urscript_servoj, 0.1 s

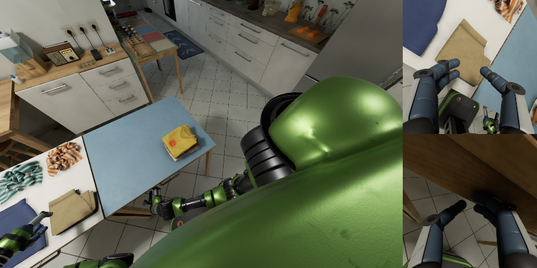R joints -67 -6 81 -24 -33 119, 379 130 720, 86 0 -50, 29 -82 50, 11, tips 0 -15 145, 12 12 146, -12 14 146. L joints 58 6 113 69 -107 87, 441 491 967, 53 -3 -85, 48 -82 32, 37, tips 0 28 145, 12 -26 147, -12 -26 146. Torso joints 628. Base. Camera 87 -38 1620, 43 -31 -85, -58 -82 0
servoj([-1.1618, -0.1075, 1.4128, -0.4230, -0.5830, 2.0813]) # right
rq_move(233) # right
set_thumb([0.000, -0.015, 0.145]) # right
set_index([0.012, 0.012, 0.146]) # right
set_middle([-0.012, 0.014, 0.146]) # right
servoj([1.0119, 0.0997, 1.9787, 1.2022, -1.8649, 1.5106]) # left
rq_move(181) # left
set_thumb([0.000, 0.028, 0.145]) # left
set_index([0.012, -0.026, 0.147]) # left
set_middle([-0.012, -0.026, 0.146]) # left
set_torso([0.628])
set_base([0.000, 0.000, 0.0000])

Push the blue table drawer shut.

servoj([-1.1857, -0.1139, 1.4182, -0.4462, -0.5920, 2.1172]) # right
rq_move(227) # right
set_thumb([0.000, -0.016, 0.145]) # right
set_index([0.012, 0.016, 0.147]) # right
set_thumb([0.000, 0.027, 0.145]) # left
set_middle([-0.012, -0.026, 0.147]) # left
